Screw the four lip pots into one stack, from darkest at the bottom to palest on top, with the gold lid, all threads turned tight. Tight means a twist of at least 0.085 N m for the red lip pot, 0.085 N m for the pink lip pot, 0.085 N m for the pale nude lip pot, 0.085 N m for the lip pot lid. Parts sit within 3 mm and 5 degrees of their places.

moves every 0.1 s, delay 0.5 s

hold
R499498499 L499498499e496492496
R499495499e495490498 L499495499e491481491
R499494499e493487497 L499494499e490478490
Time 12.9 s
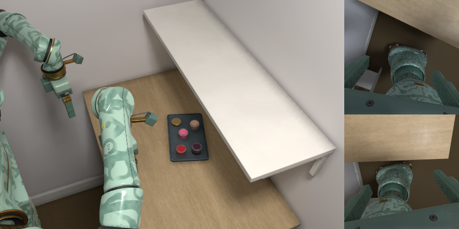C547 R467682373500600500553500415110e473648304 L411693435500600500554499416110e356646484

R499497500e496491498 Le493485492
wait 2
R500499500
hold
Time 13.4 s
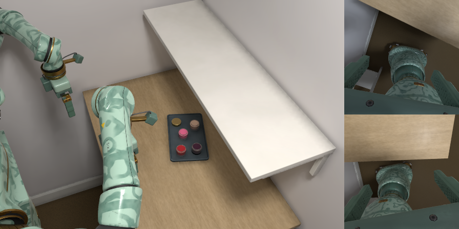C547 R467681373500600500553500415110e473647304 L411692435500600500554500416110e355642482

hold
B502499496
B506496490
B511494483
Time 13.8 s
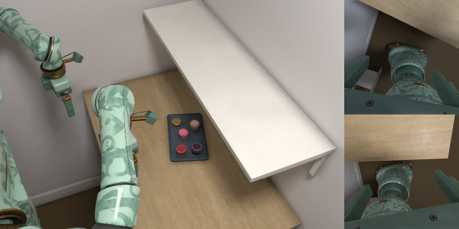C547 R467681373500600500553500415110e471645303 L411692436500600500554500416110e353639480

B514492477
B517490472
B520487467
B522486463
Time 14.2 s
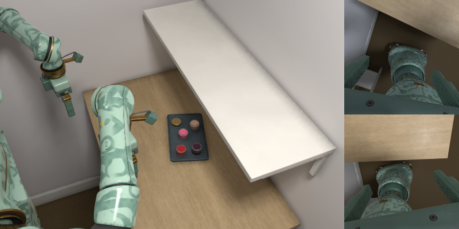C547 R467681373500600500553500415110e472645303 L411691435501600500554499416110e354639480

B523486461
B524485461
B524485461
B523486462
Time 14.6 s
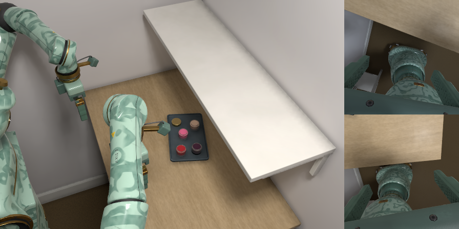C547 R476681364500600500547500412110e475645296 L425691431501600500547499412110e368639480

B521487465
B519488469
B516490474
B512493479
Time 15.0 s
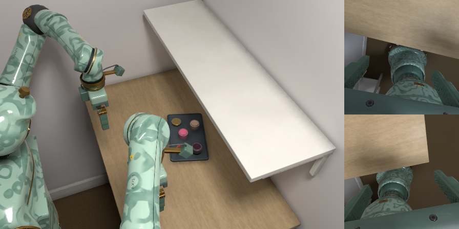C547 R486681352500600500538500407110e479645282 L442691423500600500538500408110e393639477

B508495486
hold
hold
hold
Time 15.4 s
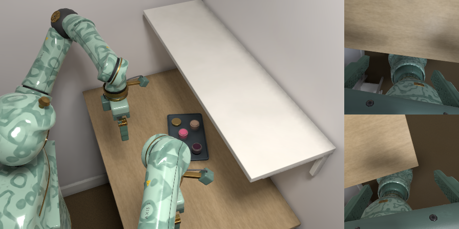C547 R497681336500600500527500404110e481645270 L461691412500600500528500404110e416639472

hold
hold
L504509502500501500460
L509520506500502500460
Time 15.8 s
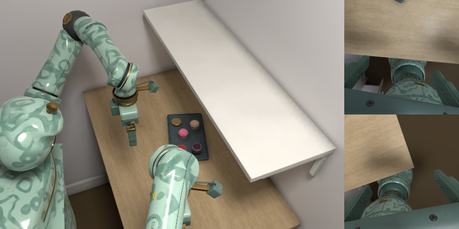C547 R500681331500600500524500403110e482645264 L467691408500600500524500403110e426638469

L514533510500504500460
L518540512500505500485
L520545513500505500500
L521547514500505500500
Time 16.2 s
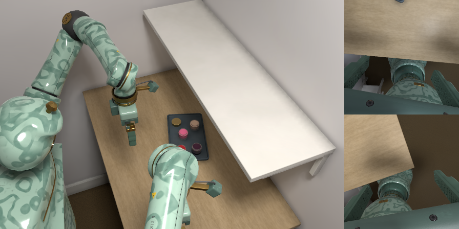C547 R500681332500600500524500403110e482645264 L466691408500600500524500403110e425639469

L521548514501505500500
L521547514501506499500
L521545513500506499500
L519543513500505499500
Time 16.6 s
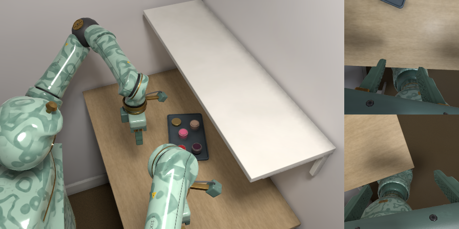C547 R500681332500600500524500403110e482645264 L473706413500600499519500402055e430647472

L515533510500503500500
L510523507500502500500
L505511503500501499500
hold
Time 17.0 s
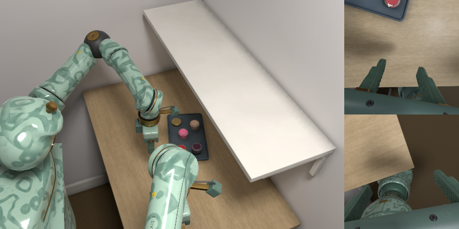C547 R500681332500600500524500403110e482645264 L482726418500600500510500401055e437660475

L500500500
hold
hold
L500499500e500510502
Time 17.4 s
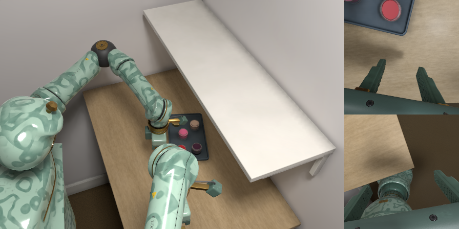C547 R500681332500600500524500403110e482645264 L488739422499600500506500400055e440670476

Le500521504
Le500525504
Le500524503
L499499501e499520502
Le500512500
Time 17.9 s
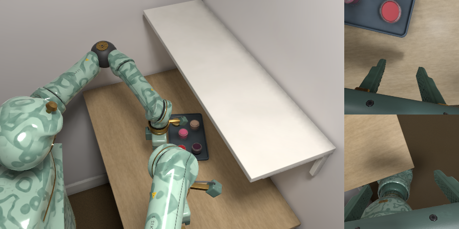C547 R500681332500600500524500403110e482645264 L488739422500600500506500400055e440671476

hold
hold
hold
L510502504501506500500
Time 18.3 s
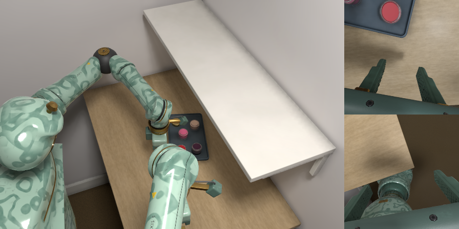C547 R500681332500600500524500403110e482645264 L488739422500600500506500400055e440680477

L520504508500512500500
L530506511500516500500
L535507514500519500500
L539507515500522500500
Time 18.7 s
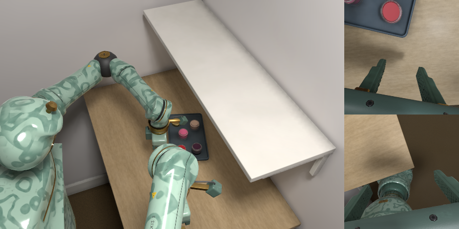C547 R500681332500600500524500403110e482645264 L488739422500600500506500400055e440683478

L541508516500523500500
L541508515500523500500
L538507515500521499500
L533506513500518499500
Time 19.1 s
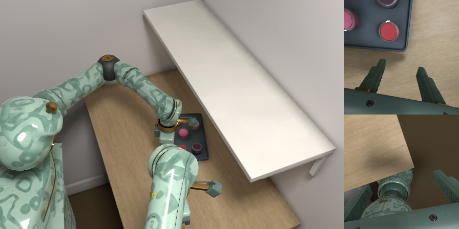C547 R500681332500600500524500403110e482645264 L496740425500600500492500400055e442685476

L525505510500514499500
L515502506500509499500
L505500502
L500500500501500499500
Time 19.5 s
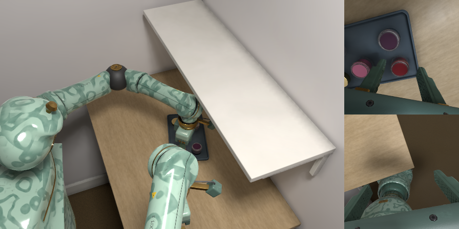C547 R500681332500600500524500403110e482645264 L515744432499600500457499410055e450690469

hold
hold
hold
hold
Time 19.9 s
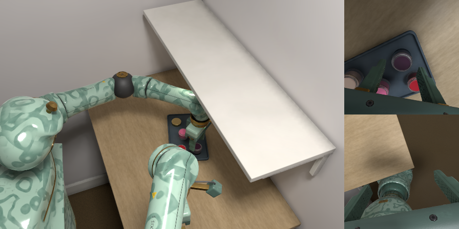C547 R500681332500600500524500403110e482645264 L524746436499600499442499419055e455693462

L499498500
hold
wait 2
L500504499500492500500
L501508498500484500500
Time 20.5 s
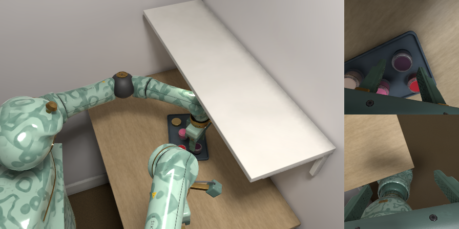C547 R500681332500600500524500403110e482645264 L524746436500600500442500418055e455693462

L501512498500479500500
L500514499500477500500
L500514499500477499500
L500512500501480499500
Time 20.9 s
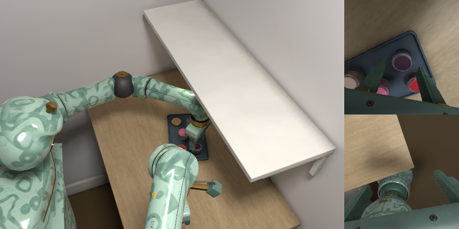C547 R500681332500600500524500403110e482645264 L524746436500600500443500418055e455693462

L500506500500489500500
L500502500500496500500
hold
hold
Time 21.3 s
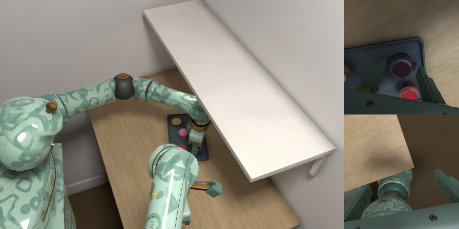C547 R500681332500600500524500403110e482645264 L524751435500600500467500406055e456694461

L499499500500500500478
hold
hold
hold
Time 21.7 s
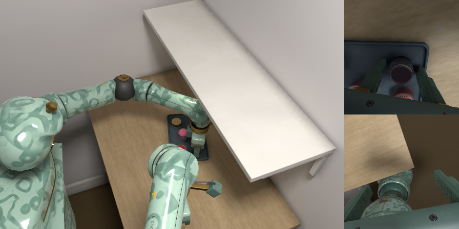C547 R500681332500600500524500403110e482645264 L524754435500600500485500401055e456696461

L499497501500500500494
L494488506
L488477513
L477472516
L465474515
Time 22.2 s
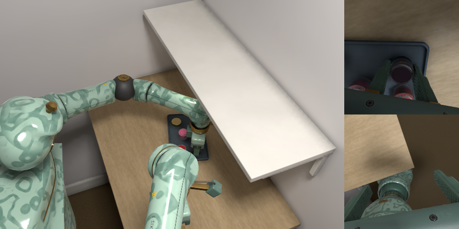C547 R500681332500600500524500403110e482645264 L524754435500600500485500401039e456696461

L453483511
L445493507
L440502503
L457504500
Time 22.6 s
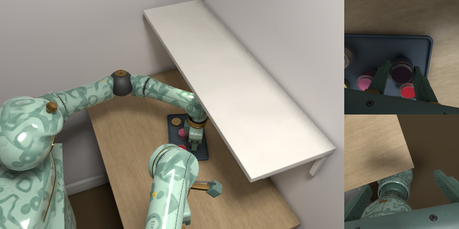C547 R500681332500600500524500403110e482645264 L521748439500600500485500401040e453693464

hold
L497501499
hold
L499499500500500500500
